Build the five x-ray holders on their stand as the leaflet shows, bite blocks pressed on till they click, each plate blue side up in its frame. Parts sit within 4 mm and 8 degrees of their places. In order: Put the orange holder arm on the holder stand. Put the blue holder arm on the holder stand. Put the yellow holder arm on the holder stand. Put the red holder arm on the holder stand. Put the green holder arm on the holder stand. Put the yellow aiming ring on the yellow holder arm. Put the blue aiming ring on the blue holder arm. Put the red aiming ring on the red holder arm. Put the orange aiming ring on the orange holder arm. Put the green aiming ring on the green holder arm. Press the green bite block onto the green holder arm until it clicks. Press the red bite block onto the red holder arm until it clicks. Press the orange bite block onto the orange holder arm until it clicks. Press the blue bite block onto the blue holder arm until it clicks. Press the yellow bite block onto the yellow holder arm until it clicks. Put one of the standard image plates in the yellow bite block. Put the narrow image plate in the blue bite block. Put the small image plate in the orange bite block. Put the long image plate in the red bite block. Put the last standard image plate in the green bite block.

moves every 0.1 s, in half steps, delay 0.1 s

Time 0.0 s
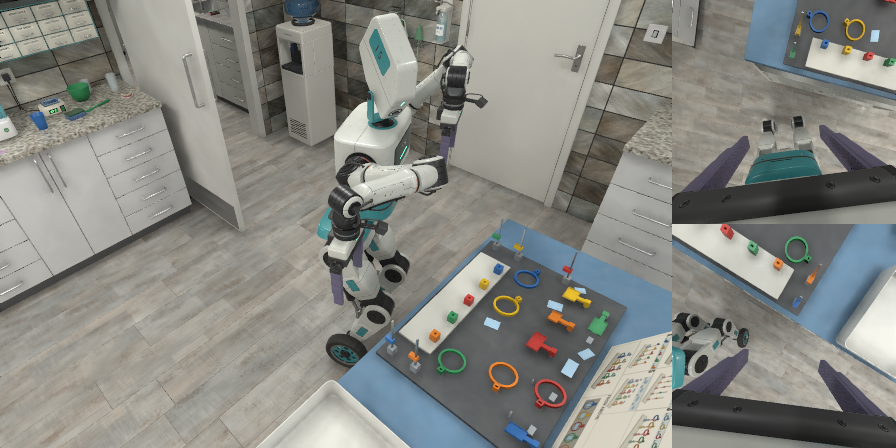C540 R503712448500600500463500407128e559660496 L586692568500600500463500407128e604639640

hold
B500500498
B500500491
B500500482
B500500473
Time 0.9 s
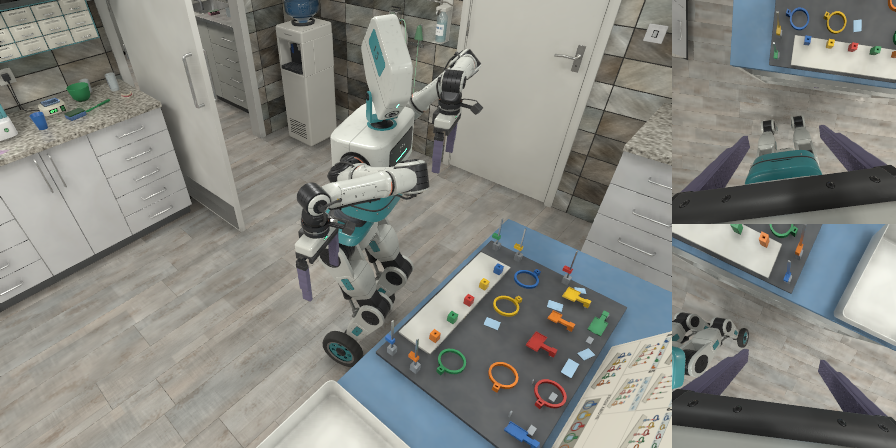C540 R479712453500600500449500414128e541660491 L580692558500600500449500414128e608639626

R498500501 B500500436
B500500431
B500500427
B500500423
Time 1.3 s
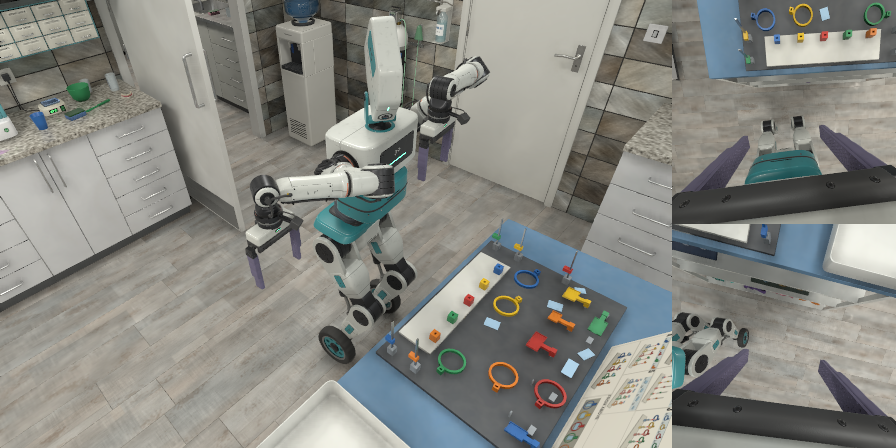C540 R448712465500600500432500427128e517660489 L569692546500600500432500426128e611639607

B500500421
R498502500 B500500420
B500500419
R500500500 B500500420
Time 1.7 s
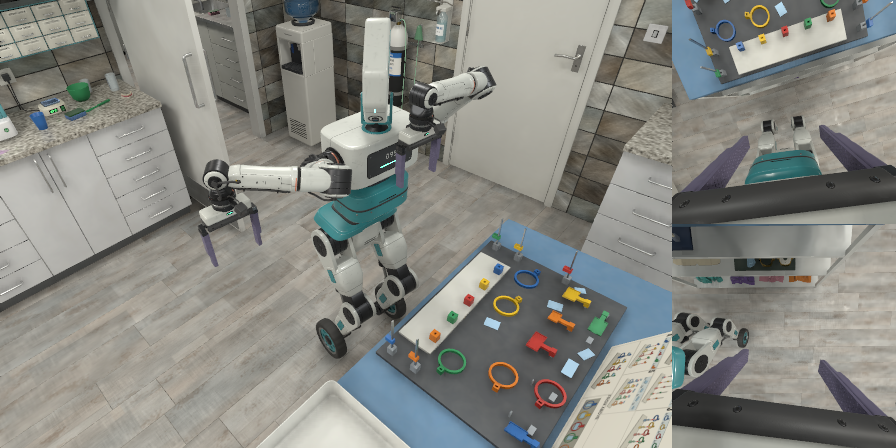C540 R416712486500600500416500445128e489660493 L553692536500600500416500445128e609639584

B500500422
B500500425
B500500428
B500500433
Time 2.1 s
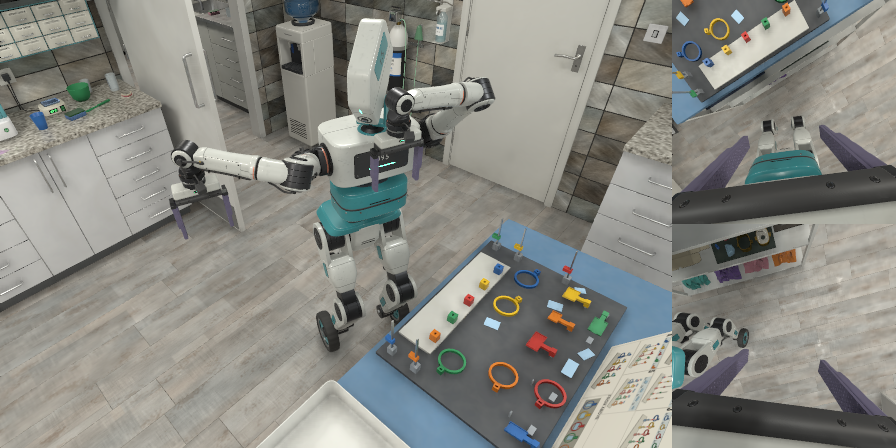C540 R394712510500600500407500464128e470660500 L538692530500600500407500464128e604639568

B500500439
B500500445
B500500452
R500500498 B500500460
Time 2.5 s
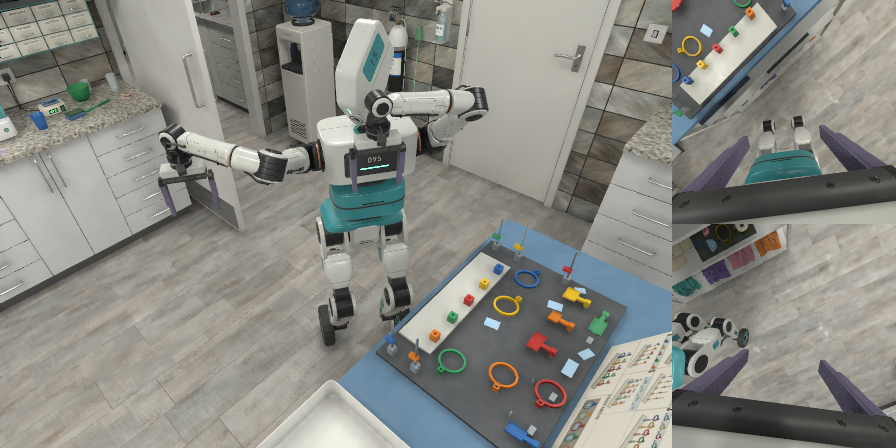C540 R378712537500600500401500483128e447660514 L523692528500600500401500483128e594639550

L502500500 B500500468
R502500499 B500500477
B500500486
R500500498 B501500493
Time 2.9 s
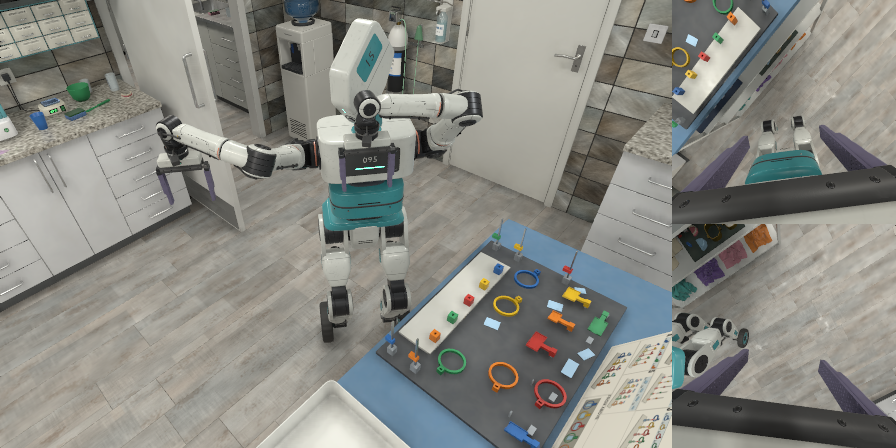C540 R373712547500600500400500490128e441660519 L518692528500600500400500490128e590639545

R500500498 B508500492
B522500483
B536499471
R499502496 B548498462
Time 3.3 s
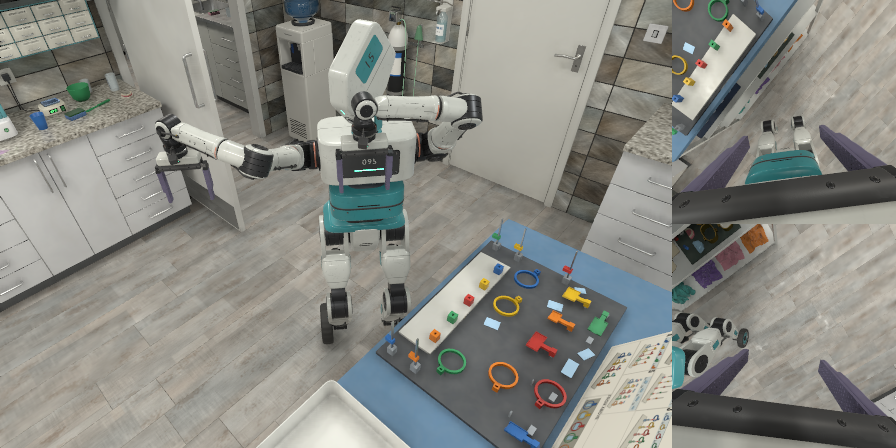C540 R371712546500600500400500495128e438660515 L515691520500600500400500495128e587639533

B555498457
B556498455
R500500500 B553498458
B545498464
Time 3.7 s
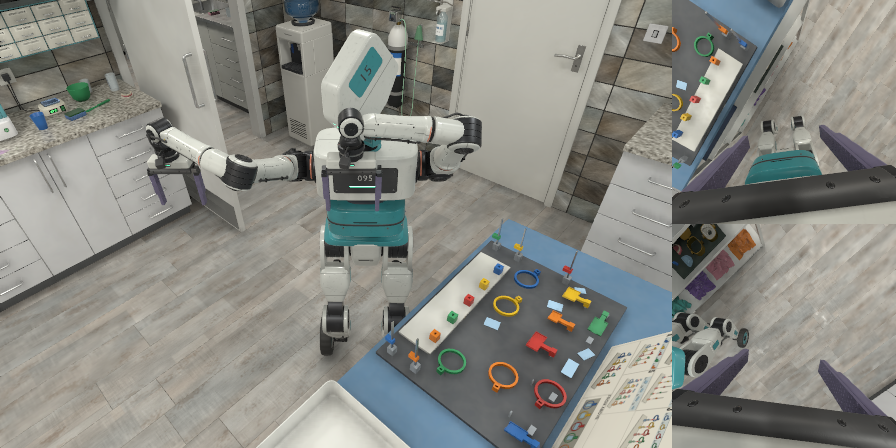C540 R366712542500600500400500507128e430660505 L506692499500600500400500507128e581639508

B533499473
B518500484
R501498502 L503498505
hold
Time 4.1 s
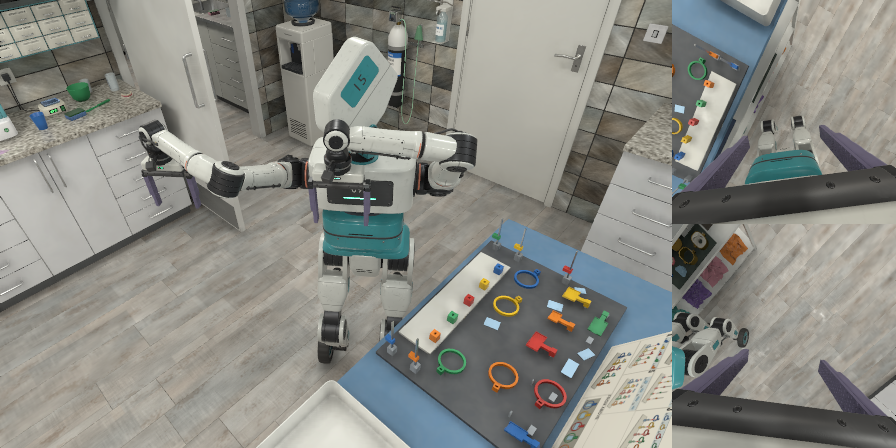C540 R363712541500600500401500514128e422660498 L499692487500600500401500514128e573639487

hold
hold
hold
hold
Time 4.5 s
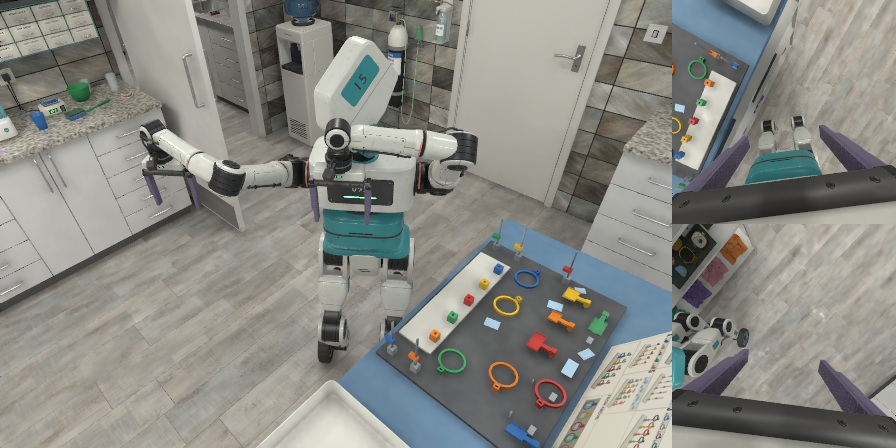C540 R363712541500600500401500514128e423660498 L499692488500600500401500514128e573639488

hold
L510508486500496500460
L520516468500490500460
L537530439500482500460
L553540418500472500460
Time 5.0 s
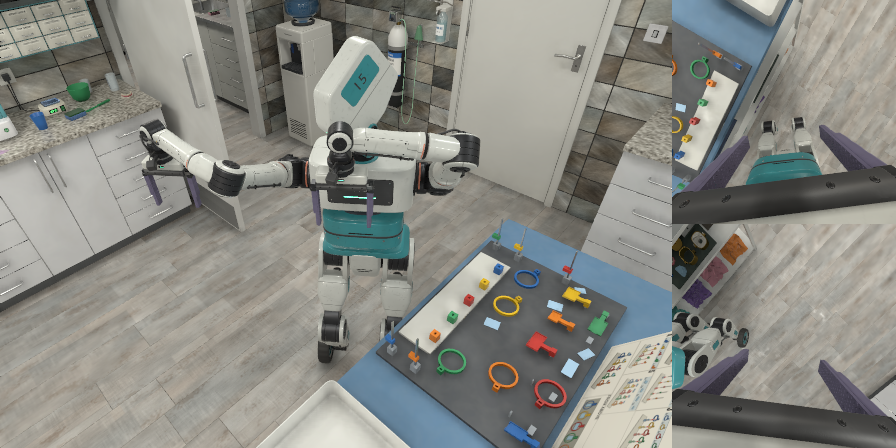C540 R363712541500600500401500514128e423660498 L502694483500600500400500509111e578641485

L562548404498464500460e554526482
L565550401499460498460e551524486
L565550401499458498460e545528484
L566550399498456500467e539530485
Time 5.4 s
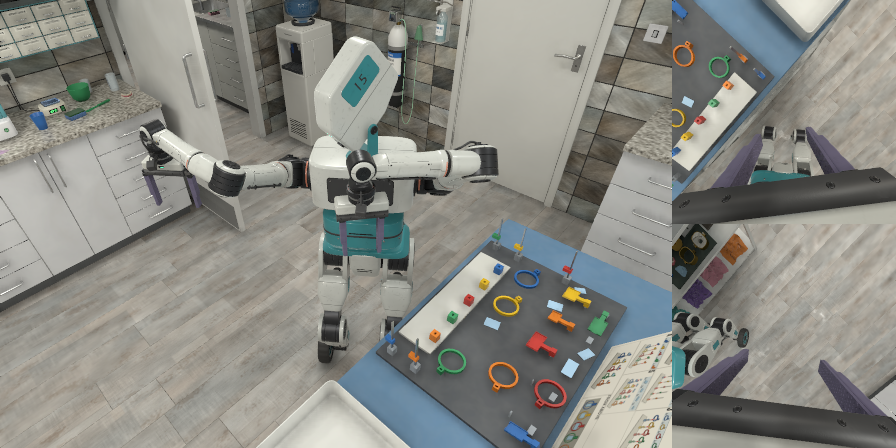C540 R363712541500600500401500514128e423660498 L516705462500600500402500481058e589648481

L566550399496456499500e534530486
L565550401496458499500e526530486
L563550400498458500500e518530484
L563548400498460500500
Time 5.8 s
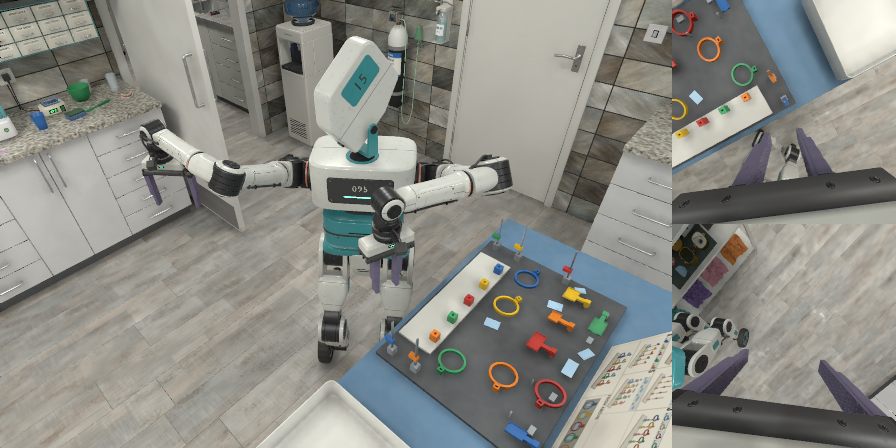C540 R363712541500600500401500514128e423660498 L530716440501600499413500450036e595655478

L559544407496466499500
L550540420496474499500
L535528443496482499500
L521516464498490500500
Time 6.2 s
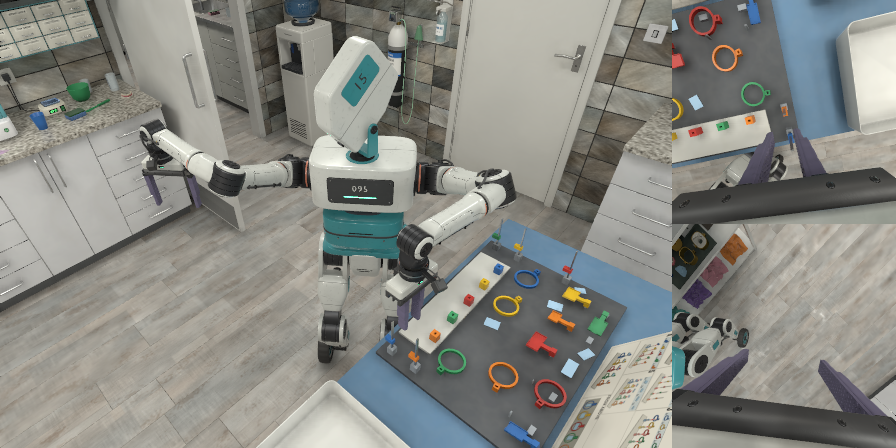C540 R363712541500600500401500514128e423660498 L543725421502600499428500431036e596661474

L508506483498496500500
hold
hold
L500498500
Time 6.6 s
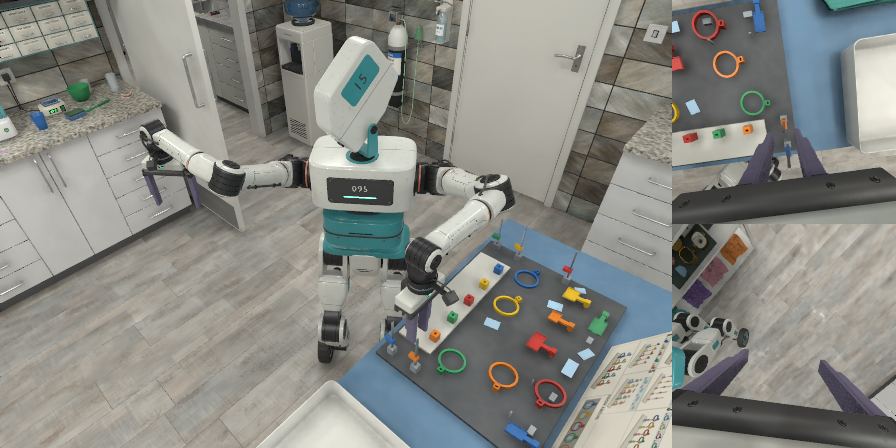C540 R363712541500600500401500514128e423660498 L544727418502600498430500429036e595662473

hold
hold
L500518500
L500538500
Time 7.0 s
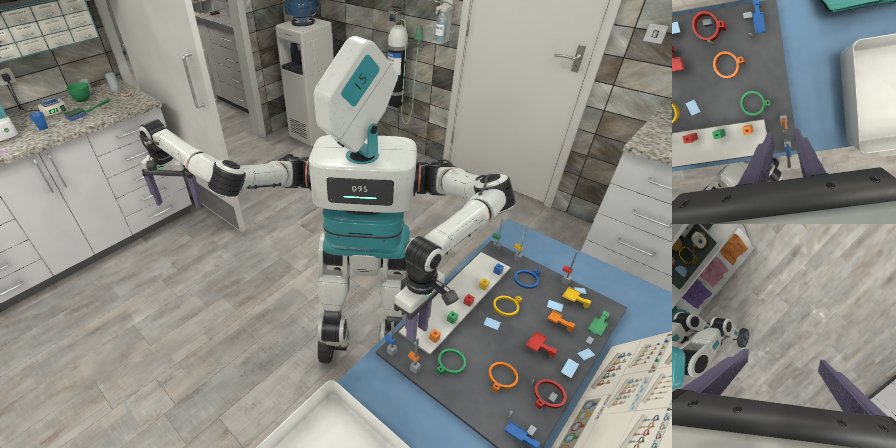C540 R363712541500600500401500514128e423660498 L544727418502600497430499429036e595662474

L500556500500498498500
L500568500
L500572500e502522492
L500568500
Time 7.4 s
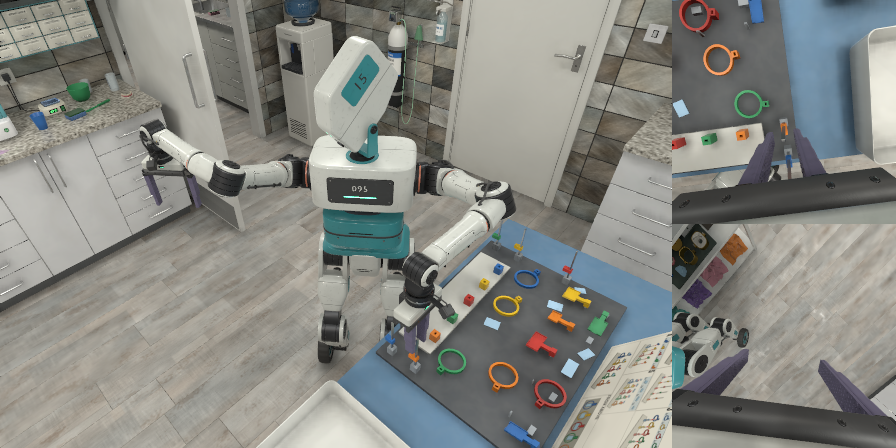C540 R363712541500600500401500514128e423660498 L544742418503600498430501428036e596667471

L500554500
L500542500
L500532500
L500524500
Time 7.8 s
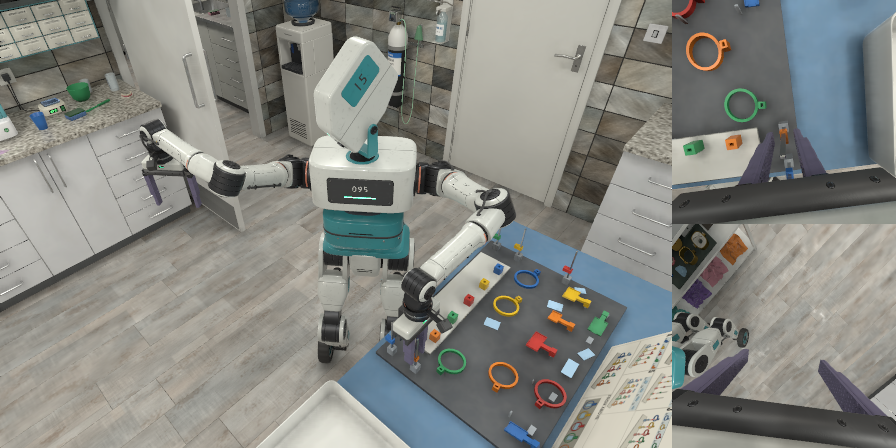C540 R363712541500600500401500514128e423660498 L544751418503600498430500428036e596671470

L500514500
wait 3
L500500500500500500464
hold
hold
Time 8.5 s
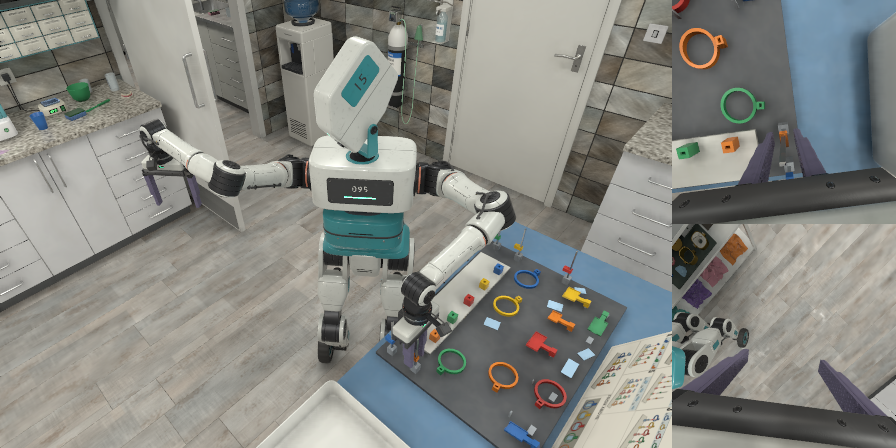C540 R363712541500600500401500514128e423660498 L544754418503600498430500428036e596672470

hold
hold
hold
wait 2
L500490500
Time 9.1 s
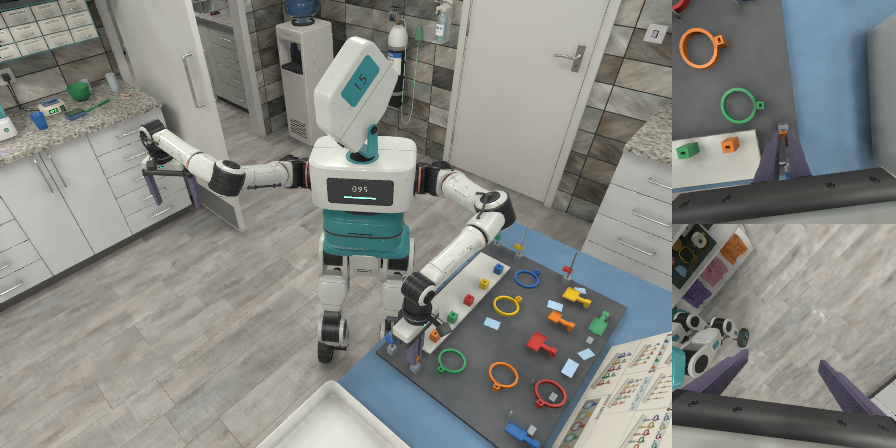C540 R363712541500600500401500514128e423660498 L544754418503600498430500428013e596672470

L500474500
L500448500
L500422500502500500500
L504420507
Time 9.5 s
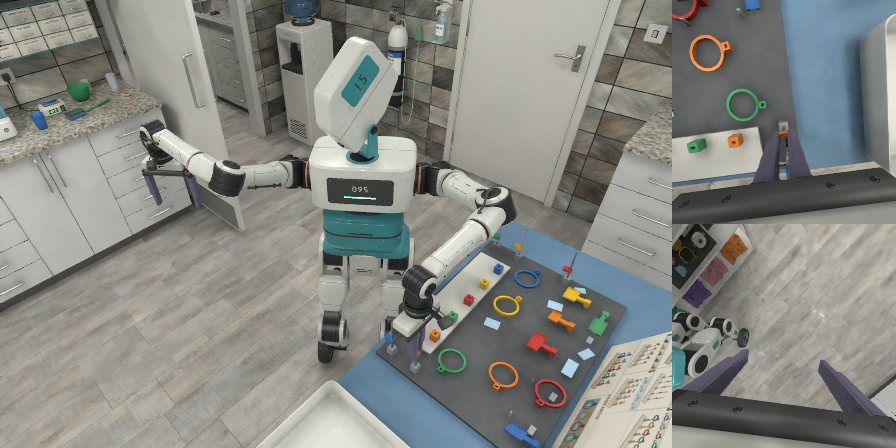C540 R363712541500600500401500514128e423660498 L544743418502600498431500428013e597668471

L512440519502500500500
L528472536e541476524
L544502556501500502500e566486533
L555520571e579498538
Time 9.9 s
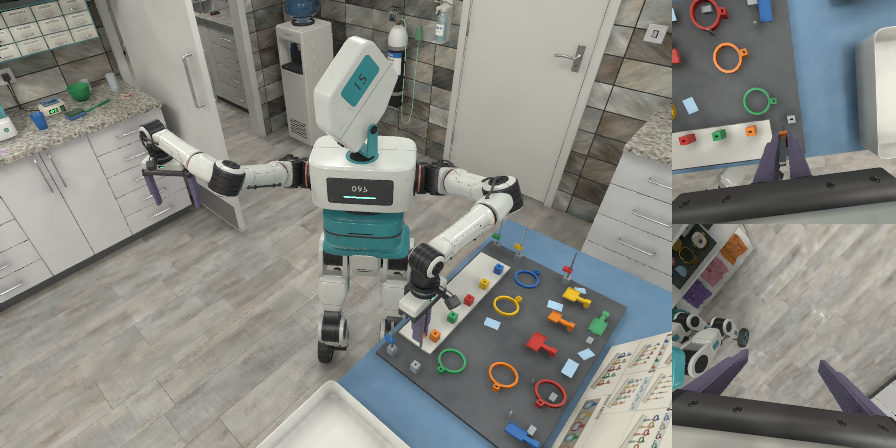C540 R363712541500600500401500514128e423660498 L550736426501600498431500428013e605663477

L556528575e579508540
L545524562504500501500e562510534
L531516542
L517508523
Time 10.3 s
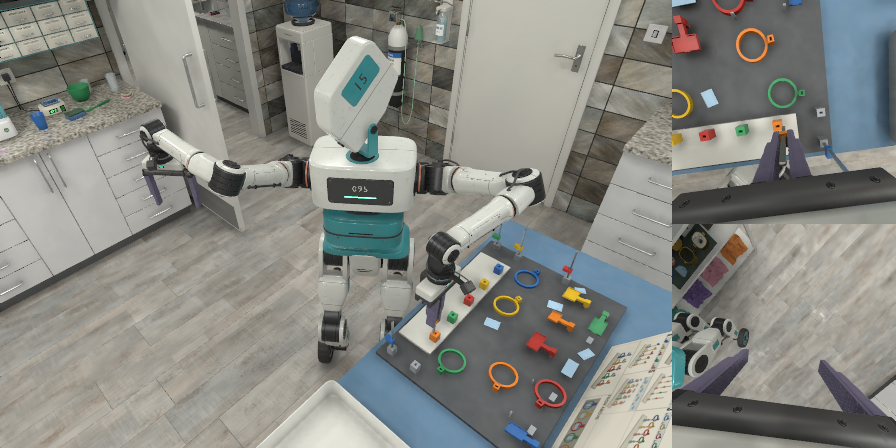C540 R363712541500600500401500514128e423660498 L560741439500600499430500428013e620665484

L506504508
hold
hold
L500510500
